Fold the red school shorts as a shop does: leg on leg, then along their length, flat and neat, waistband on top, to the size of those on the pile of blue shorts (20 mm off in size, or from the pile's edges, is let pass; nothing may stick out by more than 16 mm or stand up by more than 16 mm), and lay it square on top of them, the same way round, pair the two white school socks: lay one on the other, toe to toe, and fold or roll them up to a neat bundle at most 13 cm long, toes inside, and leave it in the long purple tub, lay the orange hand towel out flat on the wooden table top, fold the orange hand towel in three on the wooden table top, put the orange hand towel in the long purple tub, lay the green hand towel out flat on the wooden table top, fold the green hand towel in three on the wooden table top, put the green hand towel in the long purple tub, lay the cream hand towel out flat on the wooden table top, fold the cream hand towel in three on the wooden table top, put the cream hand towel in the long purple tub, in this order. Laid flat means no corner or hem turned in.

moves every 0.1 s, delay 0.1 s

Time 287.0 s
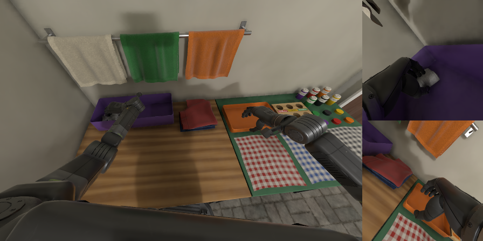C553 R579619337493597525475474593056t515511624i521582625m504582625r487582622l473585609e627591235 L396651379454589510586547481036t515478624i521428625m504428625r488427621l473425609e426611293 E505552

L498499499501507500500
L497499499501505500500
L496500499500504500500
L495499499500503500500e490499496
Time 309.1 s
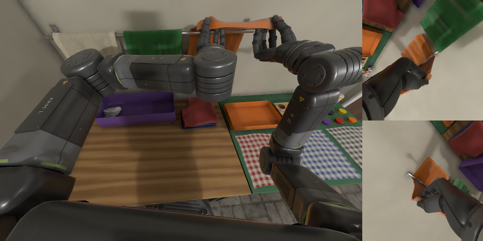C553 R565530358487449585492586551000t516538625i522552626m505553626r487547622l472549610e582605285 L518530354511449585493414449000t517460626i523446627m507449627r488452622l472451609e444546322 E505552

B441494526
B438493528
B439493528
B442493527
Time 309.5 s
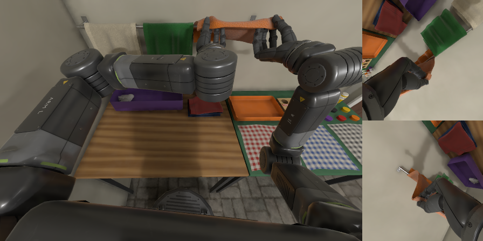C552 R565530359487448584492585551000t516538625i522552626m505553626r487547622l472549610e582605287 L518530355511448585493414449000t517460626i523446627m507449627r488452622l472451609e444546323 E505552

B449494523
B458496519
B471497513
B483499508
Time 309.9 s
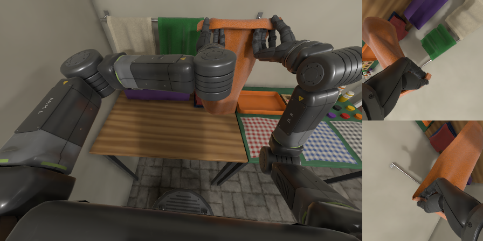C552 R565530360487448584492585551000t516538625i522552626m505553626r487547622l472549610e581605289 L518530356511448585493414449000t517460626i523446627m507449627r488453622l472451609e444547326 E505552

hold
hold
hold
hold
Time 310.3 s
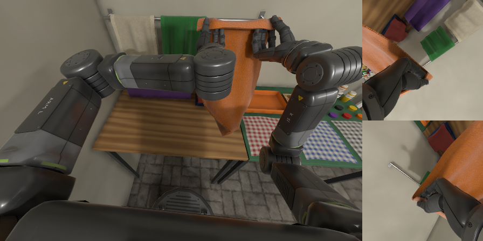C553 R565530359487449585492586551000t516538625i522552626m505553626r487547622l472549610e581605285 L518530356511449585493414449000t517460626i523446627m507449627r488452622l472451609e443546321 E505552

L499497495
hold
hold
hold
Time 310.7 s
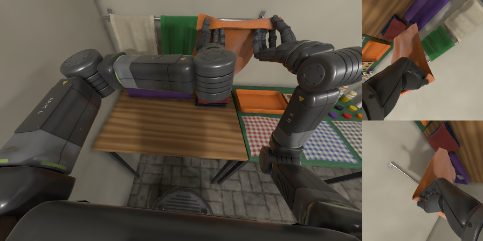C553 R565530359487448585492586551000t516538625i522552626m505553626r487547622l472549610e581605286 L518530355511448585493414449000t517460626i523446627m507449627r488453622l472451609e443546322 E505552

hold
L499499499
hold
hold
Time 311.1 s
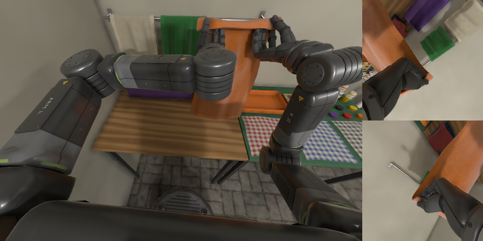C553 R565530359487448585492586551000t516538625i522552626m505553626r487547622l472549610e581605286 L518530355511449585493414449000t517460626i523446627m507449627r488453622l472451609e443546322 E505552

R499498498
hold
hold
hold
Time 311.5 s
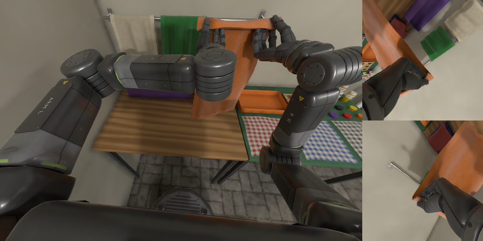C553 R565530359487448585492586551000t516538625i522552626m505553626r487547622l472549610e581605286 L518530355511449585493414449000t517460626i523446627m507449627r488453622l472451609e444546322 E505552

hold
hold
hold
hold
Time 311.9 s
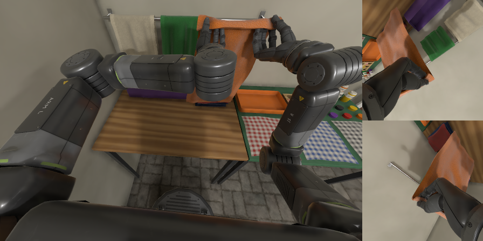C553 R565530359487448585492586551000t516538625i522552626m505553626r487547622l472549610e581605286 L518530355511449585493414449000t517460626i523446627m507449627r488453622l472451609e444546322 E505552

hold
hold
hold
hold
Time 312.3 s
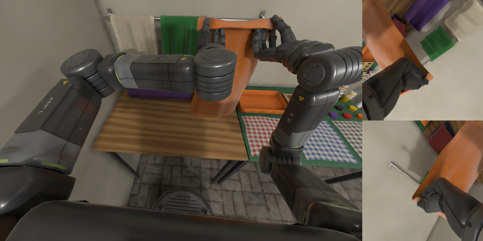C553 R565530359487448585492586551000t516538625i522552626m505553626r487547622l472549610e581605286 L518530355511449585493414449000t517460626i523446627m507449627r488453622l472451609e444546322 E505552

hold
hold
hold
hold
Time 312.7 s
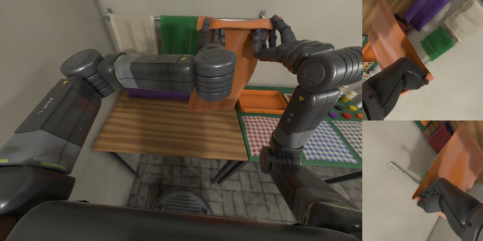C553 R565530359487448585492586551000t516538625i522552626m505553626r487547622l472549610e581605286 L518530355511449585493414449000t517460626i523446627m507449627r488453622l472451609e444546322 E505552

hold
hold
hold
hold
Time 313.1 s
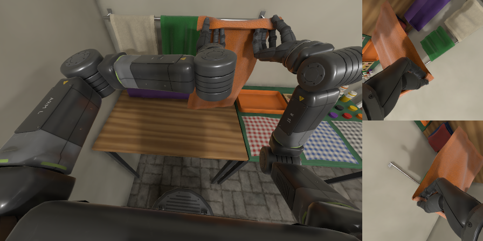C553 R565530359487448585492586551000t516538625i522552626m505553626r487547622l472549610e581605286 L518530355511449585493414449000t517460626i523446627m507449627r488453622l472451609e444546322 E505552

hold
hold
hold
hold
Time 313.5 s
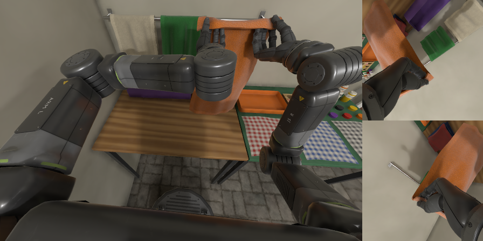C553 R565530359487448585492586551000t516538625i522552626m505553626r487547622l472549610e581605286 L518530355511449585493414449000t517460626i523446627m507449627r488453622l472451609e444546322 E505552

hold
hold
hold
hold
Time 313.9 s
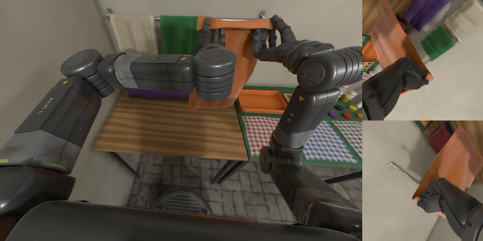C553 R565530359487448585492586551000t516538625i522552626m505553626r487547622l472549610e581605286 L518530355511449585493414449000t517460626i523446627m507449627r488453622l472451609e444546322 E505552

hold
hold
hold
hold
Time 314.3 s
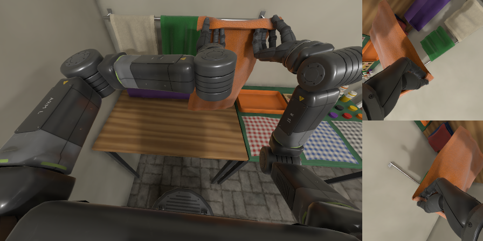C553 R565530359487448585492586551000t516538625i522552626m505553626r487547622l472549610e581605286 L518530355511449585493414449000t517460626i523446627m507449627r488453622l472451609e444546322 E505552

hold
hold
hold
hold
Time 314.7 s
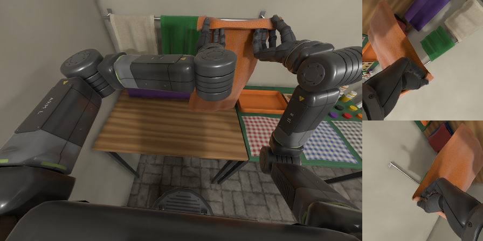C553 R565530359487448585492586551000t516538625i522552626m505553626r487547622l472549610e581605286 L518530355511449585493414449000t517460626i523446627m507449627r488453622l472451609e444546322 E505552

hold
hold
hold
hold
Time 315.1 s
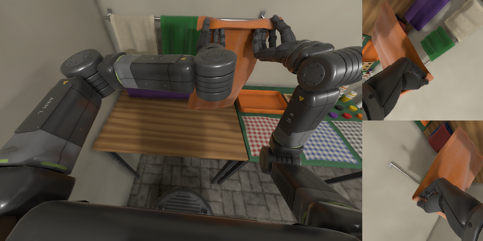C553 R565530359487448585492586551000t516538625i522552626m505553626r487547622l472549610e581605286 L518530355511449585493414449000t517460626i523446627m507449627r488453622l472451609e444546322 E505552

hold
hold
hold
hold
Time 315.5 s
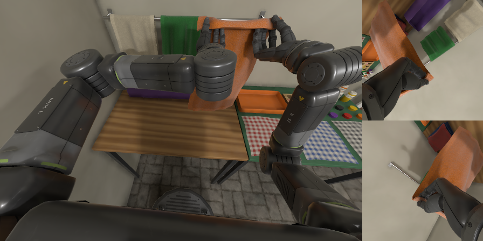C553 R565530359487448585492586551000t516538625i522552626m505553626r487547622l472549610e581605286 L518530355511449585493414449000t517460626i523446627m507449627r488453622l472451609e444546322 E505552

hold
hold
hold
hold
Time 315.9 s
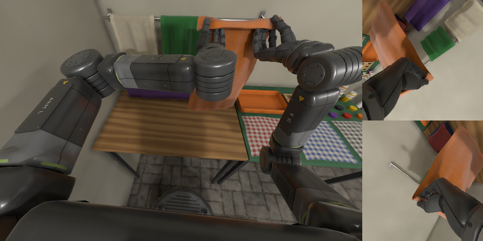C553 R565530359487448585492586551000t516538625i522552626m505553626r487547622l472549610e581605286 L518530355511449585493414449000t517460626i523446627m507449627r488453622l472451609e444546322 E505552

hold
hold
hold
hold
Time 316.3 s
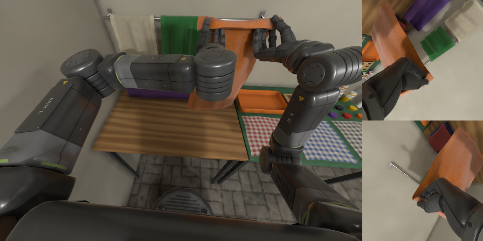C553 R565530359487448585492586551000t516538625i522552626m505553626r487547622l472549610e581605286 L518530355511449585493414449000t517460626i523446627m507449627r488453622l472451609e444546322 E505552

hold
hold
hold
hold
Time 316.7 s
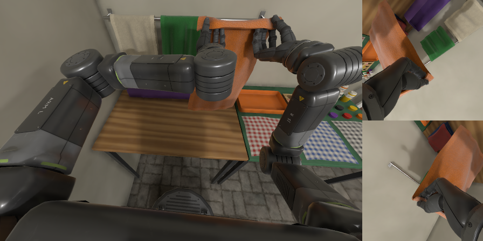C553 R565530359487448585492586551000t516538625i522552626m505553626r487547622l472549610e581605286 L518530355511449585493414449000t517460626i523446627m507449627r488453622l472451609e444546322 E505552

hold
hold
hold
hold
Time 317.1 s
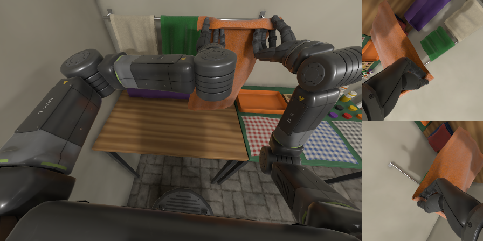C553 R565530359487448585492586551000t516538625i522552626m505553626r487547622l472549610e581605286 L518530355511449585493414449000t517460626i523446627m507449627r488453622l472451609e444546322 E505552

hold
hold
hold
hold
Le503520501
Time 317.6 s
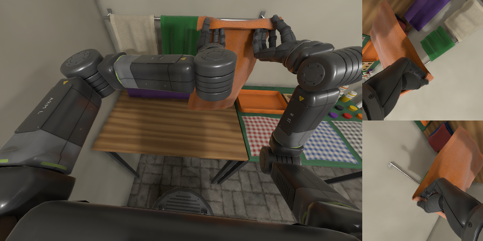C553 R565530359487448585492586551000t516538625i522552626m505553626r487547622l472549610e581605286 L518530355511449585493414449000t517460626i523446627m507449627r488453622l472451609e444546322 E505552

Le510538500
Le513547498
Le518546494
Le519545491
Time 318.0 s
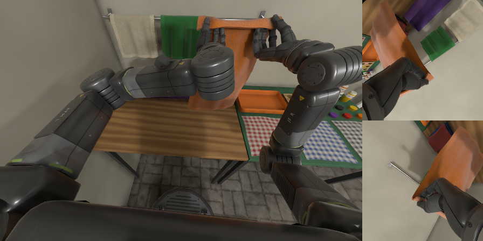C553 R565530359487448585492586551000t516538625i522552626m505553626r487547622l472549610e581605286 L518530355511449585493414449000t517460626i523446627m507449627r488453622l472451609e447558322 E505552

L499499498e522545488
Le523542486
Le525540483
Le527538479
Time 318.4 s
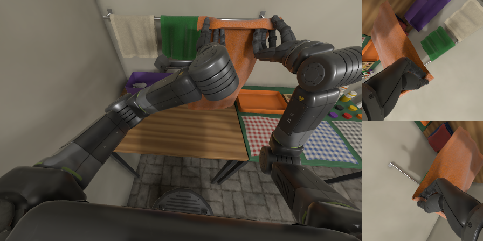C553 R565530359487448585492586551000t516538625i522552626m505553626r487547622l472549610e581605286 L518530355511449585493414449000t517460626i523446627m507449627r488453622l472451609e456577317 E505552

Le527533478
Le518521485
hold
L498498499
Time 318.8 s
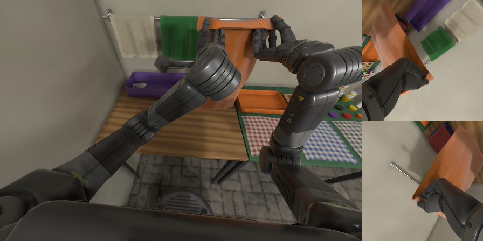C553 R565530359487448585492586551000t516538625i522552626m505553626r487547622l472549610e581605286 L518530355511449585493414449000t518460626i523446627m507449627r488453622l472451609e466589310 E505552

hold
hold
hold
hold
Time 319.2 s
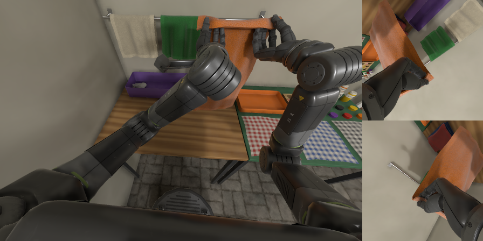C553 R565530359487448585492586551000t516538625i522552626m505553626r487547622l472549610e581605286 L518530355511449585493414449000t518460626i523446627m507449627r488453622l472451609e466589309 E505552

hold
hold
hold
hold
